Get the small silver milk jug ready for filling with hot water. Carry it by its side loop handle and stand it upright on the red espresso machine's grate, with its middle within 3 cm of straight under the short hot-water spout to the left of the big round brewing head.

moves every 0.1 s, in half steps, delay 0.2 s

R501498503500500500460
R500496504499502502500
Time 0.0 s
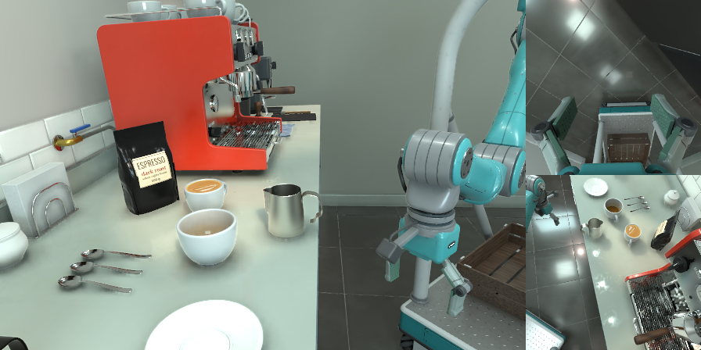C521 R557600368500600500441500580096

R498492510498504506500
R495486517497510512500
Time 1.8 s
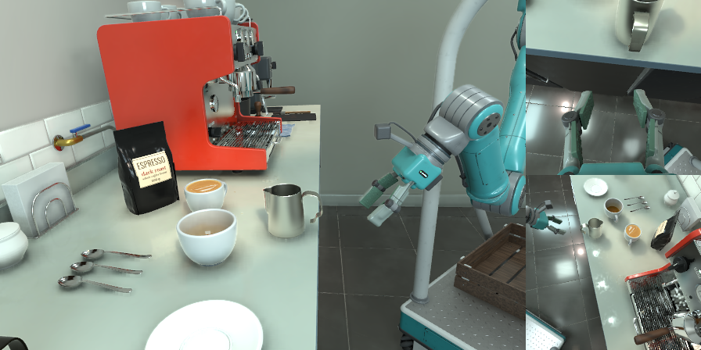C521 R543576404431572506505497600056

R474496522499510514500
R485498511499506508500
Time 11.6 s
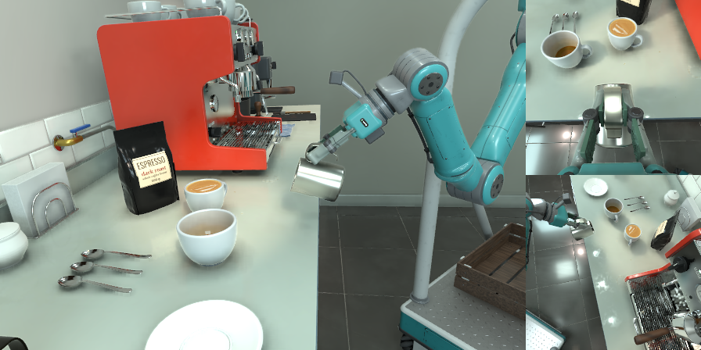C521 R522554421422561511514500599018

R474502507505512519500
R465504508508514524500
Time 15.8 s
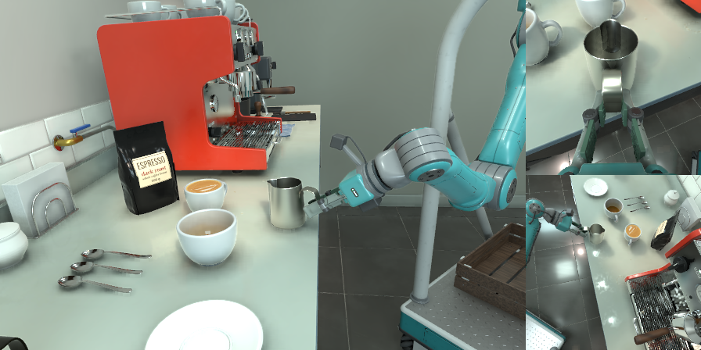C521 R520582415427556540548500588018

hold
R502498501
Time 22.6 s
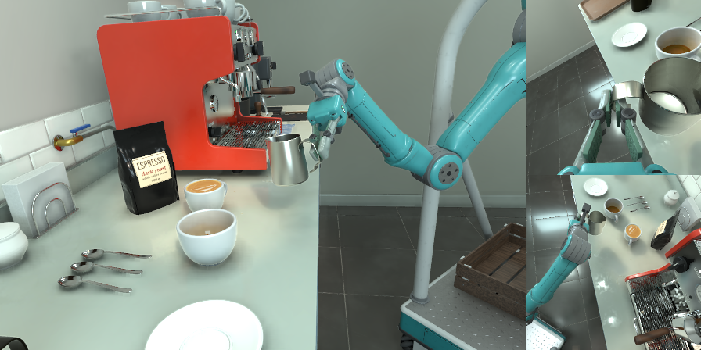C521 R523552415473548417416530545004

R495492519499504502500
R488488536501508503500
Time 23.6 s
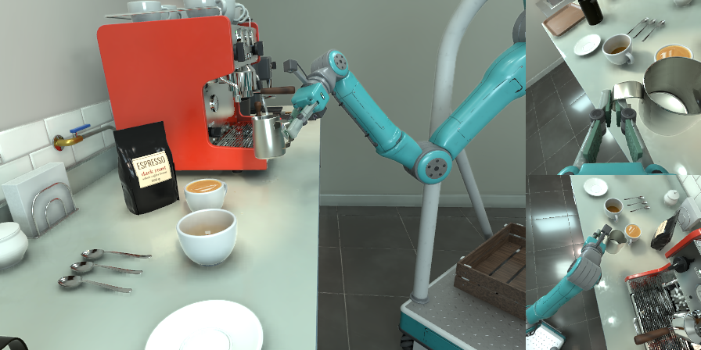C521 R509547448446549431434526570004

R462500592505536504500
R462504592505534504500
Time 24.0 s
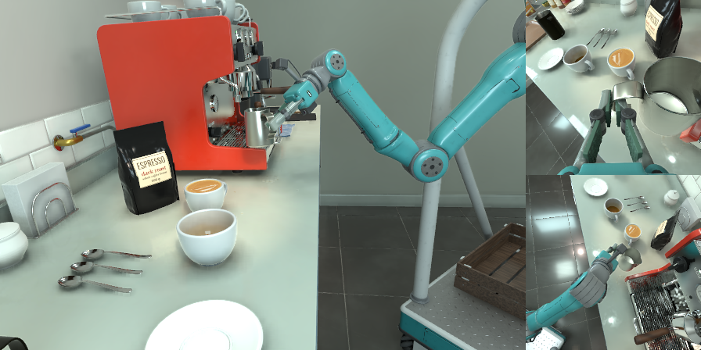C521 R500548469430550449454522586004

R459514589503530503500
R456514586503526503500
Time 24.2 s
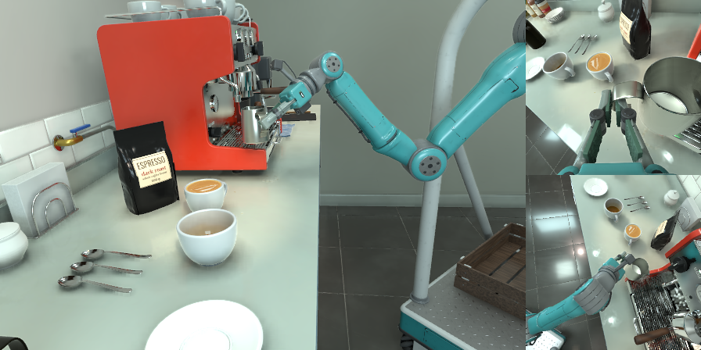C521 R495550479424549458464521591004

R454514579503520503500
R457510560503514503500
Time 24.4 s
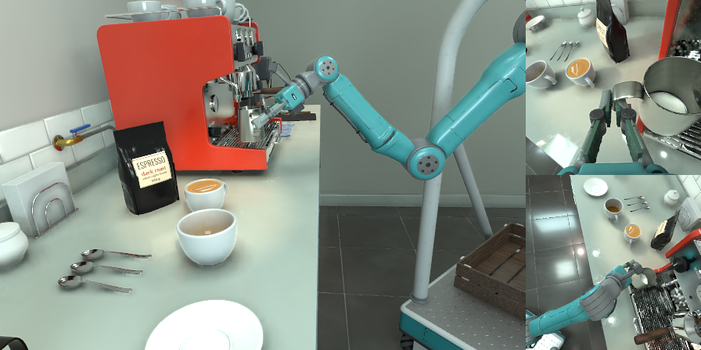C521 R490552489419549467473520594004

R464508542502508501500
R476510523
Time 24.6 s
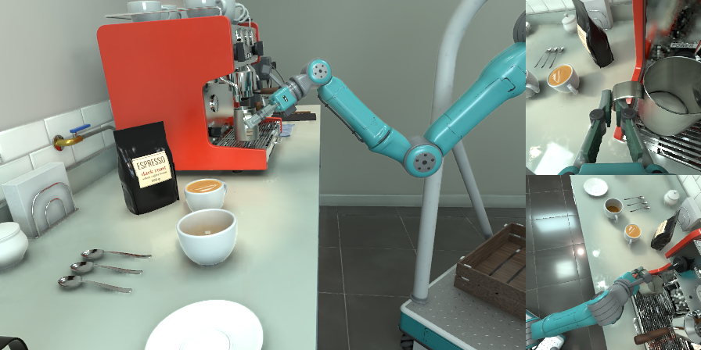C521 R484553496417548471478519596004

R489512511
R496512505
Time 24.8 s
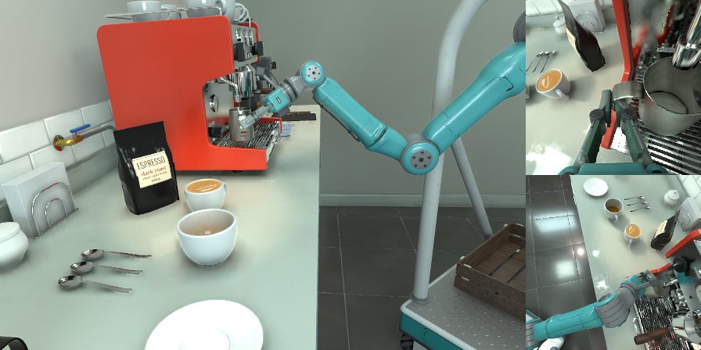C521 R481555499417549472479519596004

R499510502
hold
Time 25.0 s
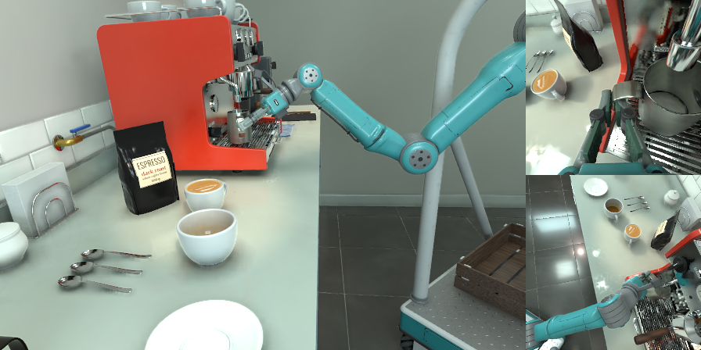C521 R480557500417549473480519596004

hold
hold
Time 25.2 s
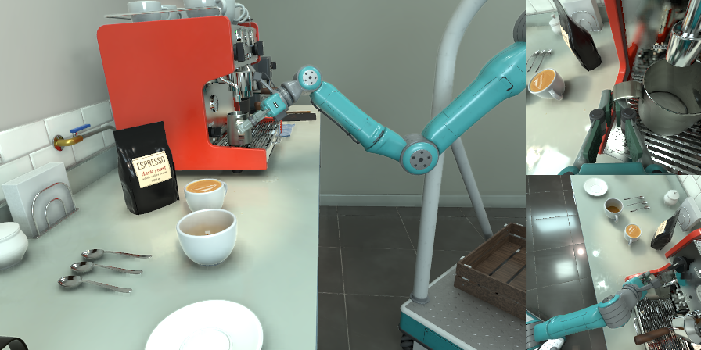C521 R480558500417549473480519596004

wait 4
R503496499500500500513
hold
hold
hold
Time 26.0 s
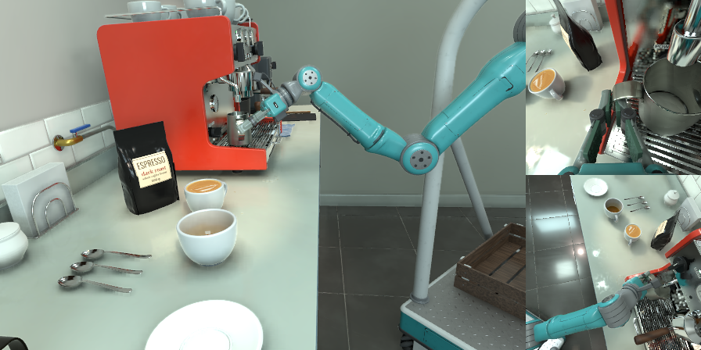C521 R480557500417549472480520596004

hold
hold
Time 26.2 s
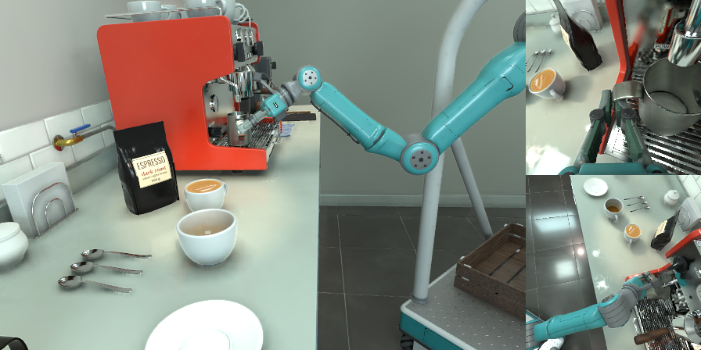C521 R480557500417549472480519596012

hold
hold
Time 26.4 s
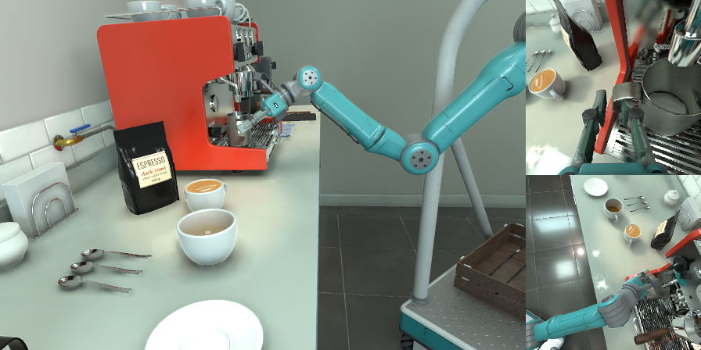C521 R480557500417549473480519596019

R508496501
R517492505
R534484511
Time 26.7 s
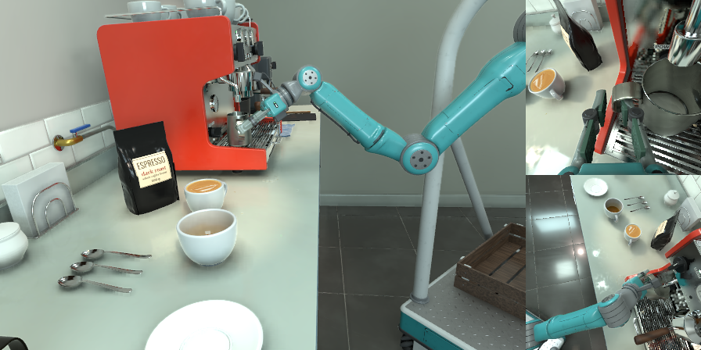C521 R481557500417549473480519596019

R554476517
R564472519
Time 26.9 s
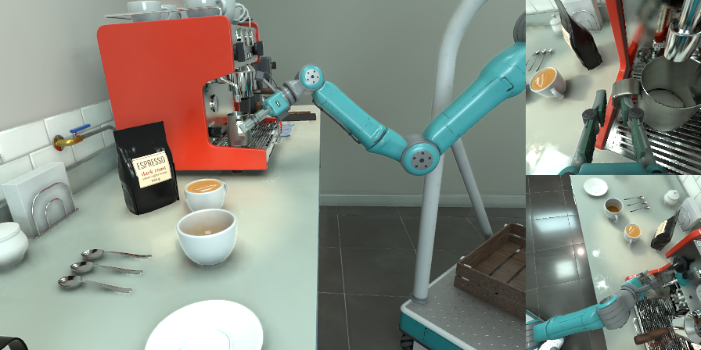C521 R484556501417549473480519596019

R567470522
R557476518500500500523
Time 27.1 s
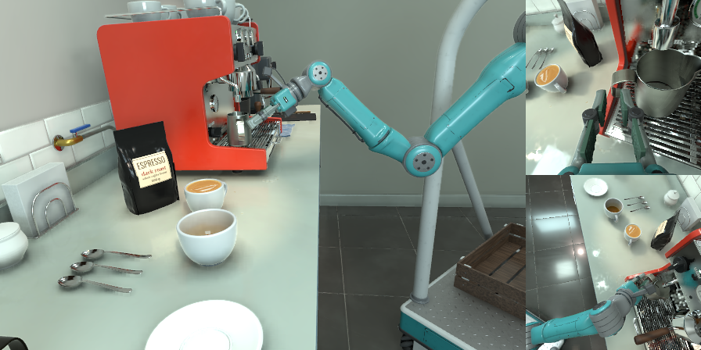C521 R491553503417549473480519596019

R541482512
R523490507
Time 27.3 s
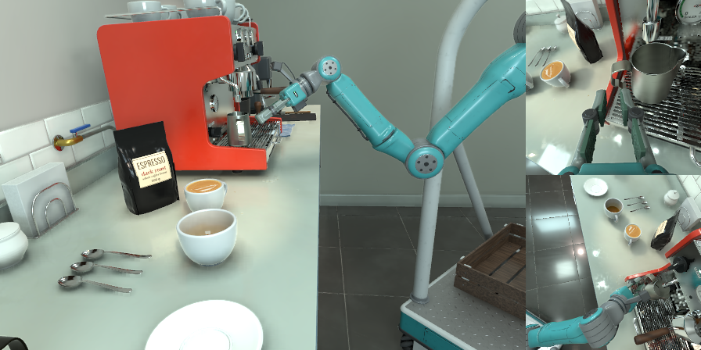C521 R497550505417549473480519596019

hold
hold
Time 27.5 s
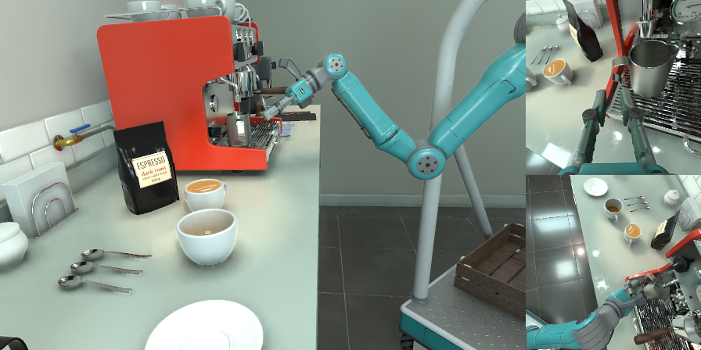C521 R500550506417549473480519596020

hold
R502496501
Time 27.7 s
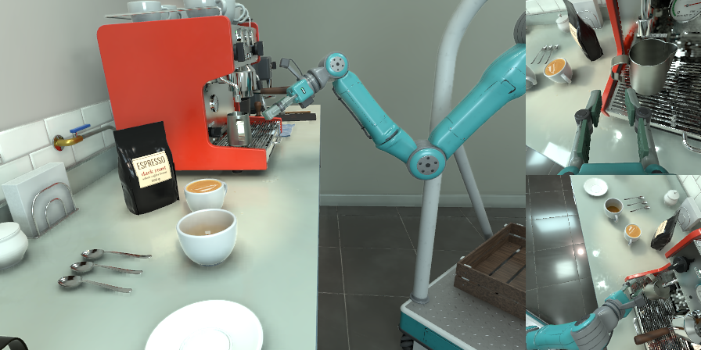C521 R500550506417549473480519596042

hold
hold
hold
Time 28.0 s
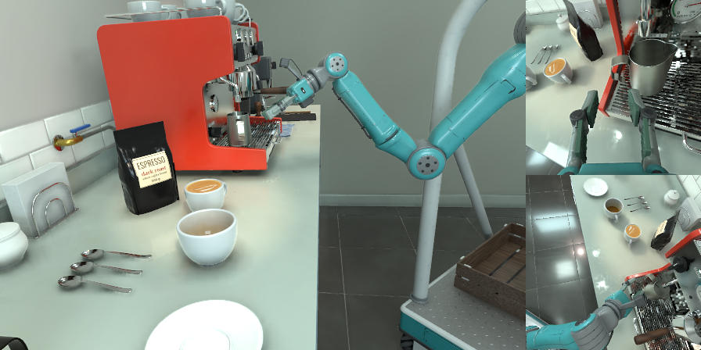C521 R500549506417549473480519596042

hold
hold
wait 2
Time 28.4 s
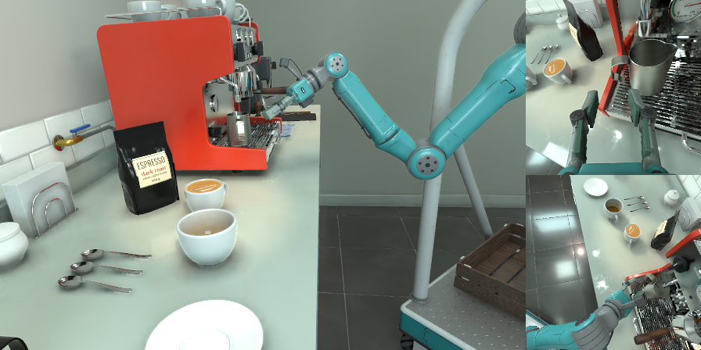C521 R500549506417549473480519596042

hold
hold
